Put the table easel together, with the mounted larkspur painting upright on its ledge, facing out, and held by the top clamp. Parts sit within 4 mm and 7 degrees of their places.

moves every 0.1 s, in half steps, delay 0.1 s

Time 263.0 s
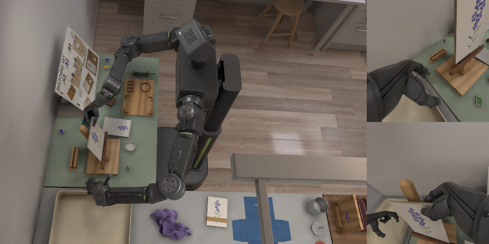C562 R445851419509554417402520503001t513530604i520544605m505544605r492536547l482535543e483840527 L457887361530588538594478476057t512496605i520426605m505425605r491466555l482467550e536818341

hold
hold
Rl501499501
Rm500495498
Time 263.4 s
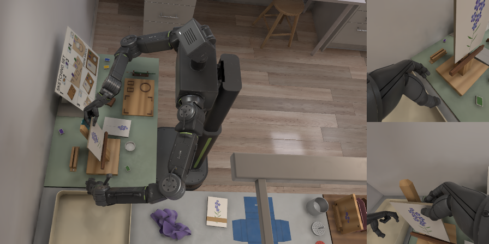C562 R445851419509554417402520503001t512530604i520544605m505544605r492536547l482535544e483840527 L457887362530588538594478476057t512496605i520426605m505425605r491466555l482467550e536818341

hold
hold
hold
hold
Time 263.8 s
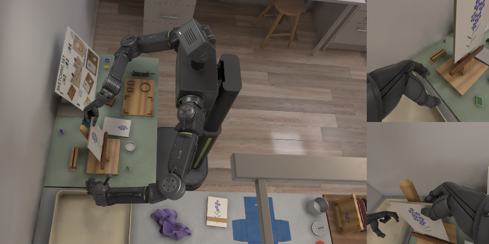C562 R445851419509554417402520503001t512530604i520544605m505544605r492536547l483534544e483840527 L457887362530588538594478476057t512496605i520426605m505425605r491466555l482467550e536818341

R499502502499498497500
R497506503497498497500
R494512504495498496500
R494518504495498496500
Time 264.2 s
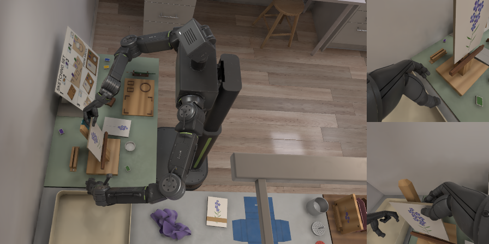C562 R444852419510554416402522502001t512530604i520544605m505544605r492536547l483534544e483840527 L457887362530588538594478476057t512496605i520426605m505425605r491466555l482467550e536818341

R497522503495498496500
R501522503497498497500
R504518501499498497500
R506512502499500497500
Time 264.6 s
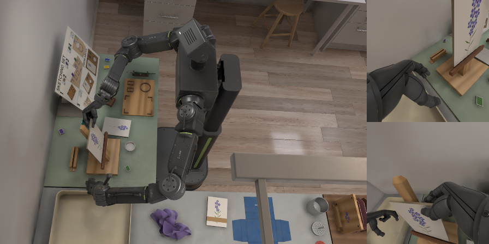C562 R443856419513552415403524500001t512530604i520544605m505544605r492536547l483534544e484842527 L457887362530588538594478476057t512496605i520426605m505425605r491466555l482467550e536818341

R504506501499500497500
hold
hold
hold
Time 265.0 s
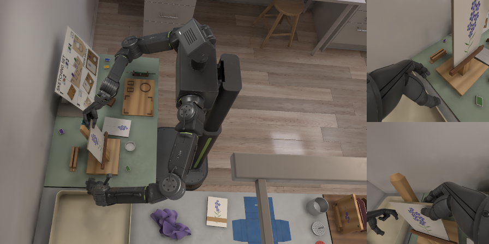C562 R444857419514551415403525500001t513530604i520544605m505544605r492536547l483534544e485842527 L457887362530588538594478476057t512496605i520426605m505425605r491466555l482467550e536818341

Rt501508498i499496498m500497499l500499501
Rt499500500i500499500m500499500l500500501
Rt500499500i500501500m500501500l500501500
Rt500499500i500502500m500502500l500501499
Rt500499500i500503500m500503500
Rt500498500i500503500m500503500
Rt500492500i500510500m500510500r500500502l501499502
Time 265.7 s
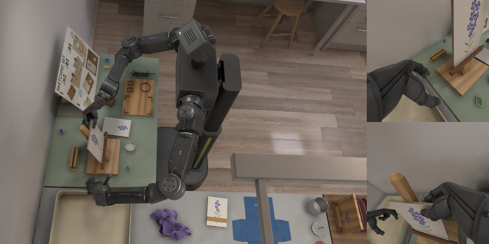C562 R444857419514551415403526500006t512528605i520546605m505546605r492536547l482534544e485843527 L457887362530588538594478476057t512496605i520426605m505425605r491466555l482467550e536818341

Rt500493500i500510500m500510500r500499503l500499503
Rt500496500i500508500r500498504
Rr500499505
Rl500500501
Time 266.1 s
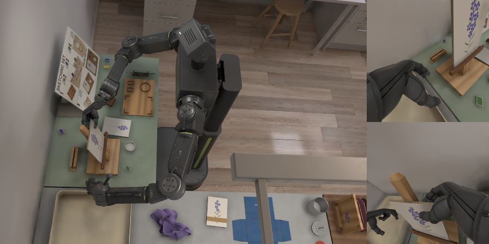C562 R444857419514551415403526500022t512521605i520556605m505556605r492535550l482533546e485843527 L457887362530588538594478476057t512496605i520426605m505425605r491466555l482467550e536818341

Ri500501500l500500501
Rr500500502l500500501
Rl500500501
Rl501500502
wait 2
R503492510t500495500i500505500m500505500l500500501 L511498511503504499500t500498500i500502500m500501500
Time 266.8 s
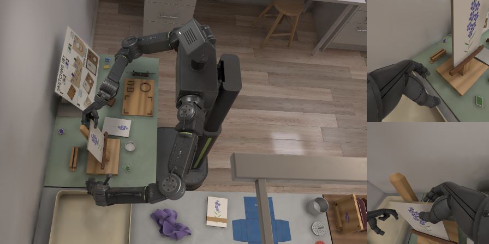C562 R444857419514551415403526500024t512521605i520558605m505557605r492534555l482533549e485843527 L457887362530588538594478476057t512496605i520426605m505425605r491466555l482467550e536818341

R501488520t500489500i500510500m500511500 L520498521507508499500t501492500i500504500m500504500
R497478535 L536498540513514494500t500498500i500502500m500501500
R496472548 L549500556518520492500i500499500m500501500
R494462564500498500500i500502500 L563500575522526489500t500503500i500499500
